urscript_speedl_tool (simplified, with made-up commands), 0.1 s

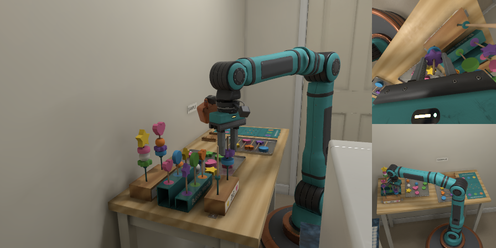R 120 266 759, 0 100 0, -81 0 -58, 38. Camera 413, -1 23 97, 100 4 0

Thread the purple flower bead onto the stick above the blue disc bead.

speedl(in_tool([0.002, 0.003, 0.006, -0.03, 0.00, 0.00]), a=5)
rq_move(171)
